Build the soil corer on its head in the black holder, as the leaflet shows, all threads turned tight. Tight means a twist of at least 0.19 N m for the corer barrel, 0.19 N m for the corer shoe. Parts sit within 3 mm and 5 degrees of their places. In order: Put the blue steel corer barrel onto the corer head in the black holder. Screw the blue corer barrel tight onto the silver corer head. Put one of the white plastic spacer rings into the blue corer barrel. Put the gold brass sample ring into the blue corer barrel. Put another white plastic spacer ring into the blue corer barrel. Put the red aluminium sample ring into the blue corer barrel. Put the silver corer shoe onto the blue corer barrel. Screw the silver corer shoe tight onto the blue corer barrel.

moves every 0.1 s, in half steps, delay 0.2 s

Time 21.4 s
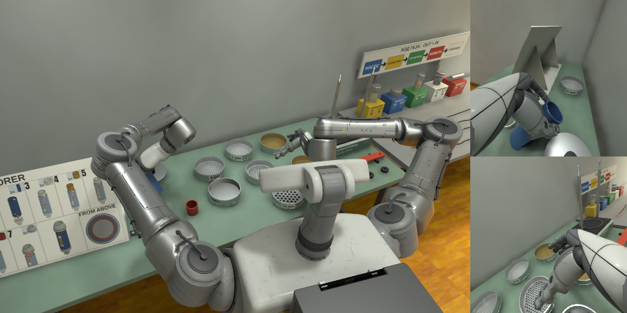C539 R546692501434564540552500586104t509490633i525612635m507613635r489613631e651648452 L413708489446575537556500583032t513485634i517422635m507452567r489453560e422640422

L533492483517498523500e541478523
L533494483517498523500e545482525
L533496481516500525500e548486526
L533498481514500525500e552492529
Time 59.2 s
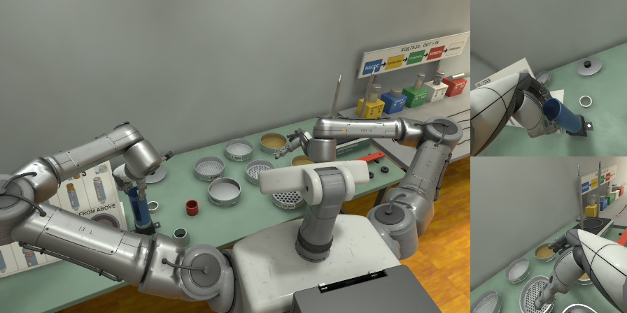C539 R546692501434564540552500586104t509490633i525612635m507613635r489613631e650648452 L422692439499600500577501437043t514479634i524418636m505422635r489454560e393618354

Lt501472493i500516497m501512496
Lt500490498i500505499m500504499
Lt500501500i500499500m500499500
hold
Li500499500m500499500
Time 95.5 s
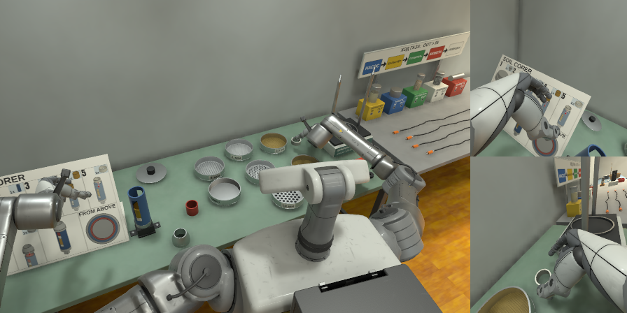C539 R576722561454567558578500563046t512508634i516594636m507547580r489544571e640696453 L389670421532567567590500457062t512488634i525410636m507410635r489457571e402656291

hold
R500506502t501503500i500497500
R497518506t501504500i500495500
R492530509t501504500
R492534511t500501500i500499500
R492534511500502500500t500507500i500493500m500500499r500500499
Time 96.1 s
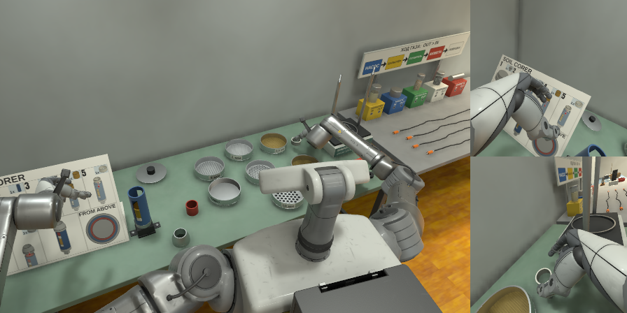C539 R575724562453567558578500563041t512511634i516590636m507547580r489544571e638698453 L389670421532567567590500457062t512488634i525410636m507410635r489457571e402656291

R492532509t500502500i500499500m500500501r500499500
R495522505t500504500i500495500m499500500r500500499
R497514504t500498500i500503500m500500501r500500501
Ri500502500
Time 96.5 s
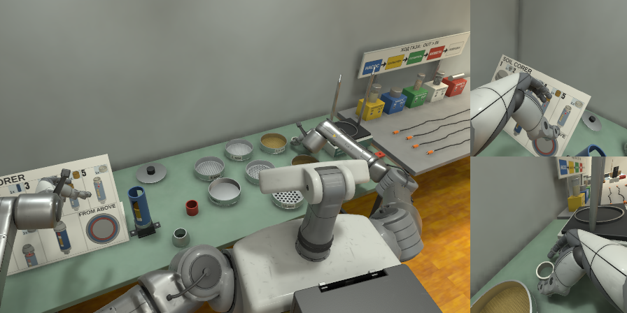C539 R573732564454567558578500562035t513515634i516586636m507547580r489543571e635701454 L389670421532567567590500457062t512488634i525410636m507410635r489457571e402656291

hold
R502498498
hold
Rt500501500i500498500
Rt501504500i500495500
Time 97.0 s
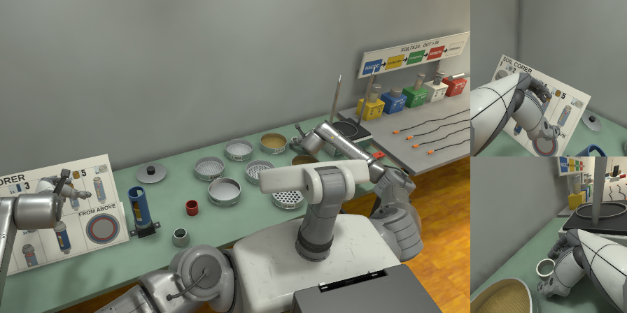C539 R572733565454567558578500562038t513513634i516587636m507547580r489543572e634701454 L389670421532567567590500457062t512488634i525410636m507410635r489457571e402656291

Rt501508500i500492500
R502498498t502510501i500490500
Rt501509501i500489500
Rt501508500i500489500
Rt500501499i501495499m500500499r500500499
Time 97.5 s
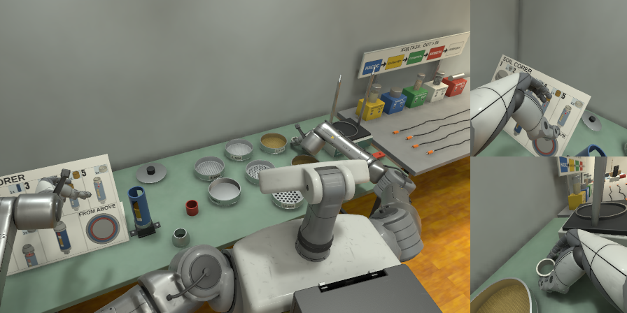C539 R572733565454567558578500562025t514522635i516578636m507547580r489543572e634701454 L389670421532567567590500457062t512488634i525410636m507410635r489457571e402656291

Rt500507497i501491497m500500497r500500497
Rt501513497i502487496m500500496
Rt501514497r500500497
Rt501516497i501486497m500500497r500500497
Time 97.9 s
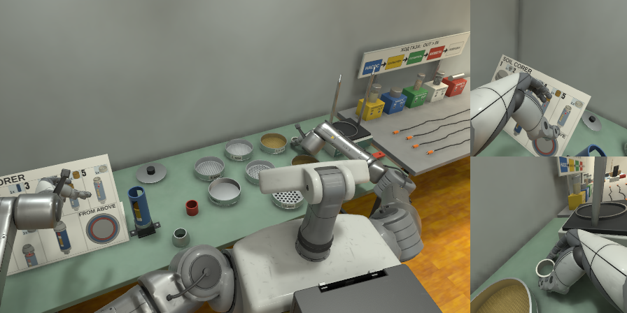C539 R572733565454567558578500562024t514521634i516576635m507547577r489544569e634701454 L389670421532567567590500457062t512488634i525410636m507410635r489457571e402656291

Rt501516497m500500497r500500497
Rt501515497m500500497r500500497
Rt501515498i502486497m500500497r500501497
R502496498t501515498m500500497r500501497
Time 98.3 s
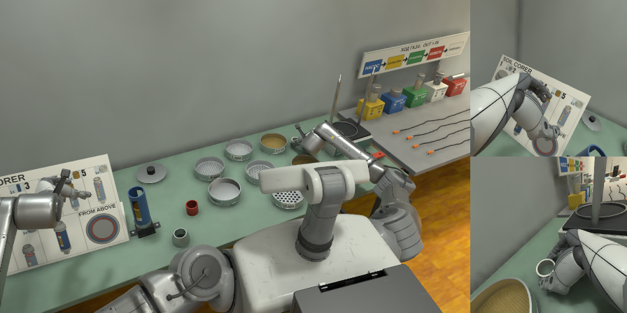C539 R572733565454567558578500562024t514521634i516576635m507547574r489544565e634701454 L389670421532567567590500457062t512488634i525410636m507410635r489457571e402656291

R502486498t501515498m500500497r500501497
R501470496t501515497m500500497
R492450485500494500500t501515497m500501498r500501498
R483436467500488500500t501515497m500501498
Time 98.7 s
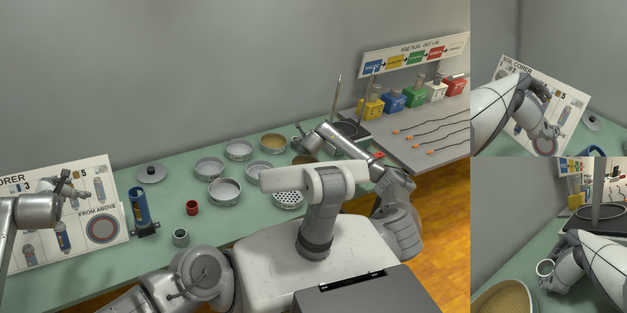C539 R573730564454567558578500562024t514522634i516576635m507547570r489545562e635700454 L389670421532567567590500457062t512488634i525410636m507410635r489457571e402656291

R474430447500482500500t500514497m500501499r500502499
R464432432500478500500t500514497e530480491
R457436424498474500500t500515497e528482490
R453442424498472500500t500515497
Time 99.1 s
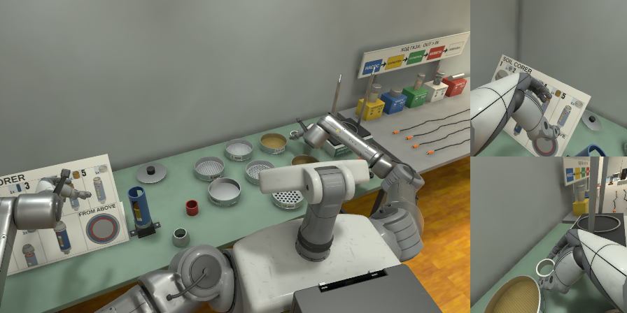C539 R567716554448567553571499571024t514522634i516576635m507548568r489547560e641695453 L389670421532567567590500457062t512488634i525410636m507410635r489457571e402656291

R445448426498472500500t500515497
R438454429498474498500t500515497
R432464430498474500500t500515497
R426470431498472500500t500514497
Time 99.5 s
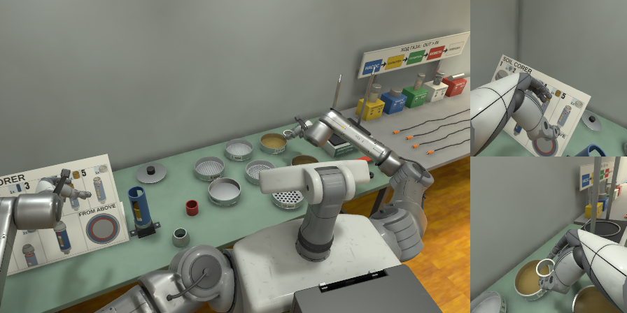C539 R555706539440568542556499583024t514522634i516576635m507548568r489547560e644690453 L389670421532567567590500457062t512488634i525410636m507410635r489457571e402656291

R419478434498472500500t500514497
R415482436500472500500t500514497
R413484435500472500500t500515498
R415484436498472500500t500515498e454508521
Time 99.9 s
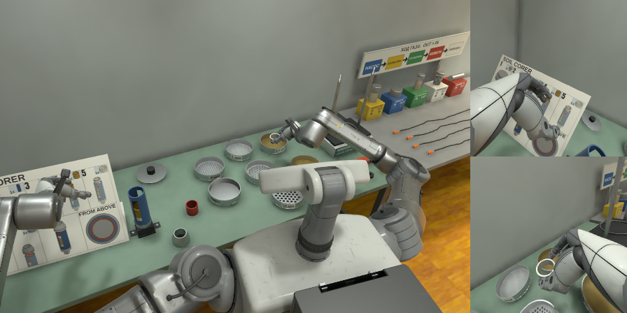C539 R537701524433569529539499592024t514522634i516576635m507548568r489547560e640689456 L389670421532567567590500457062t512488634i525410636m507410635r489457571e402656291

R413482435498474500500t500515497
R415484436500474500500t500515497
R415484438500474500500t500515497
R415484436500474500500t500514497
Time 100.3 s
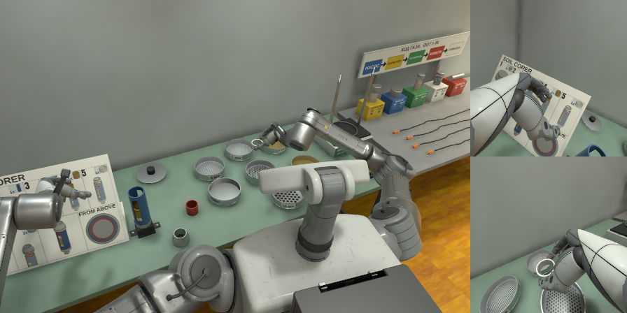C539 R519698510430569516521500598024t514522634i516576635m507548568r489547560e630690461 L389670421532567567590500457062t512488634i525410636m507410635r489457571e402656291

R417482436500474498500t500514497
R417482438500472498500t500514497
R415482438500472500500t500515497e432500518
R413484435498474500500t500515497e426500517
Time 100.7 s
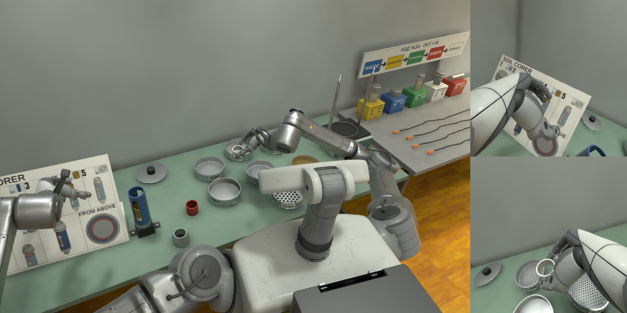C539 R500695497429571502502499600024t514522634i516576635m507548568r489547560e618688466 L389670421532567567590500457062t512488634i525410636m507410635r489457571e402656291

R415484436500474500500t500514497e425496514
R415482438500474500500t499514497e425494512
R415484438500474500500t499514497
R415482436500474500500t499515497
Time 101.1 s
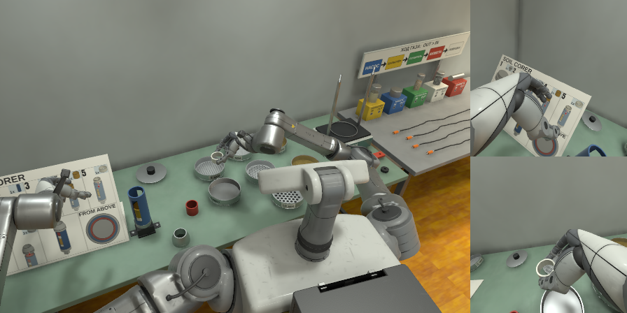C539 R481692483431571488483500599024t514522634i516576635m507548568r489547560e602687469 L389670421532567567590500457062t512488634i525410636m507410635r489457571e402657291

R415482436500474500500t499515497
R415484436500474500500t499514497
R415484438500474500500t499514497e418490495
R413482435500474500500t499514497e414490490
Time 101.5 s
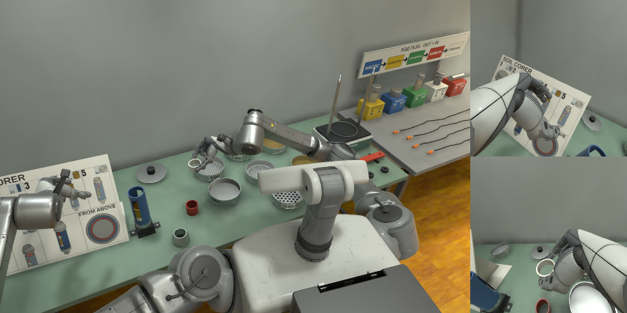C539 R462689469435572475464500593024t514522634i516576635m507548568r489547560e585684470 L389670421532567567590500457062t512488634i525410636m507410635r489457571e402657291

R415482438500476500500t499515498e413488486
R415482438502476500500t499514498e414486482
R420484441502476500500t499515497e420488479
R430486446500480502500t499515497
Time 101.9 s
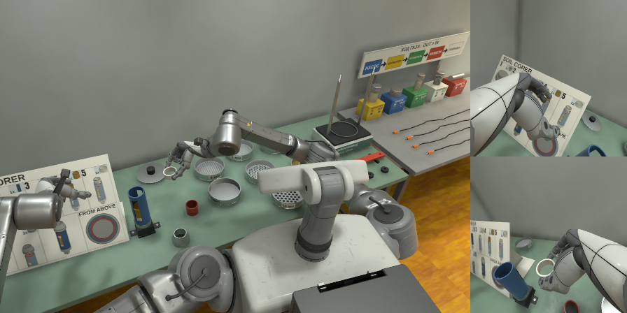C539 R443685456441572464448500585024t514521634i516576635m507548568r489547560e567681467 L389670421532567567590500457062t512488634i525410636m507410635r489457571e402656291

R449490462500486502500t499515497
R471492477500492502500t499514497
R489494490500496502500t499514497
Rt499514497
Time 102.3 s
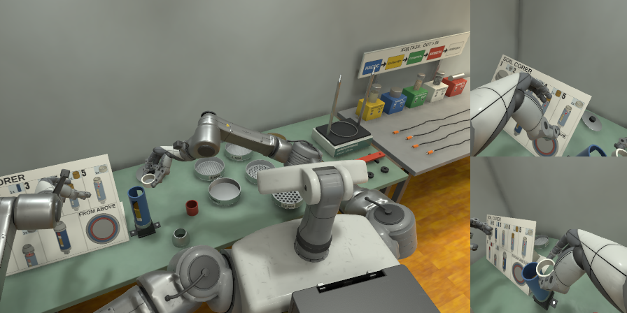C539 R432684447446572457438500578024t514522634i516576635m507548568r489547560e556678464 L389670421532567567590499457062t512488634i525410636m507410635r489457571e402656291

Rt499515497
Rt499515497
R500496498t499515497
R493496493503500496500t499514497
R484496487505500495500t499514497
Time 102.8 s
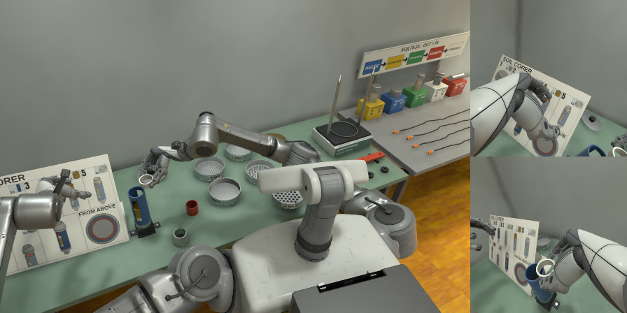C539 R431683447446572457437500578024t514522634i516576635m507548568r489547560e555678464 L389670421532567567590500457062t512488634i525410636m507410635r489457571e402656291

R473500477508500491500t499515497
R470504475510500489500t499515497
R475506478t499514497
R484506483505502497500t498514497
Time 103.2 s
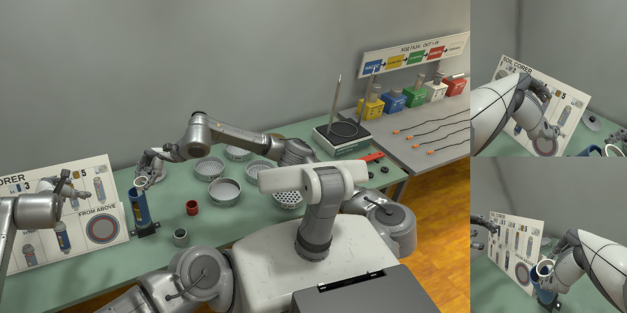C539 R426684443451577460437500578024t514522634i516576635m507548568r489547560e548673461 L389670421532567567590500457062t512488634i525410636m507410635r489457571e402656291

R493508491t498514497
R499506494t498515497
R501504496t498515497
R499502496498500502500t498515497
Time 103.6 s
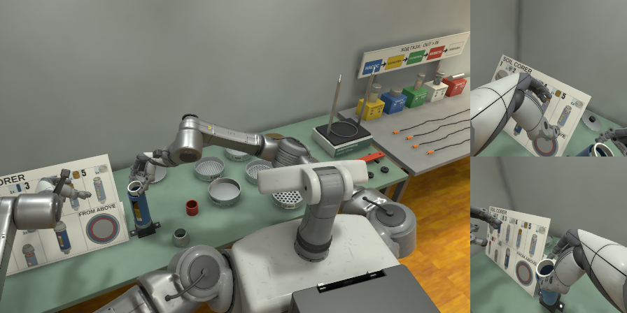C539 R423686441452579462438500578024t514522634i516576635m507548568r489547560e545672460 L389670421532567567590500457062t512488634i525410636m507410635r489457571e402656291

R499502496495500505500t498514497
R500502498494498509500t498514497
R504504501492498511500t498515497
R506506501490500513500t498515497
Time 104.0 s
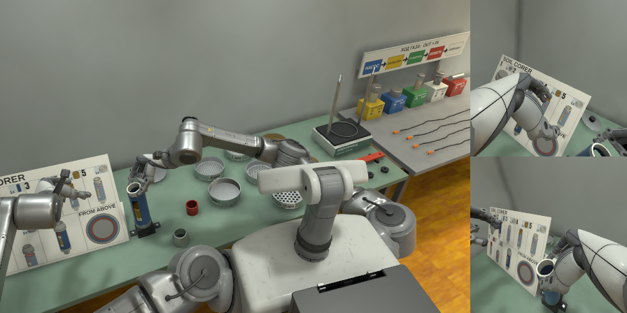C539 R422687440449576460437500578025t514521634i516576635m507548568r489547560e546675460 L389670421532567567590500457062t512488634i525410636m507410635r489457571e402656291

R506506501488500514500t498515497e514544498
R506504501490500513500t498515497
R506502501495500507500t498515497
Rt498515497
